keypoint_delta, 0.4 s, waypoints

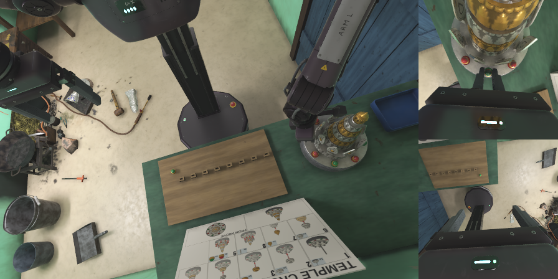R -358 322 198, 0 100 0, -97 0 -24, 110. L 207 705 238, 33 94 -6, -18 0 -98, 16. Base. Camera 778, -18 93 32, 98 19 0

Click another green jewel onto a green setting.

R500500500 L499510500502501515496501483 B500500500
